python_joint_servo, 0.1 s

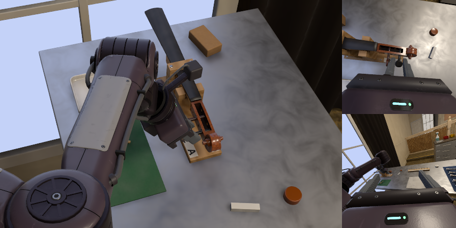R joints 34 40 0 131 -64 16 -84, 412 -42 391, 22 97 -8, 95 -23 -23, 110. L joints 97 10 99 111 63 -27 29, 294 659 87, 31 46 -83, 83 -55 1, 21. Torso joints 708. Camera 537 186 832, -32 52 -80, 81 58 6
right.servo_j([0.599, 0.701, 0.000, 2.293, -1.123, 0.276, -1.474])
right.gripper.move(0.110)
left.servo_j([1.700, 0.177, 1.731, 1.944, 1.093, -0.476, 0.501])
left.gripper.move(0.021)
torso.move(0.708)

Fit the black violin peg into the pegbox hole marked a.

right.servo_j([0.602, 0.700, -0.004, 2.291, -1.123, 0.274, -1.475])
left.servo_j([1.698, 0.174, 1.737, 1.946, 1.075, -0.502, 0.505])
left.gripper.move(0.000)
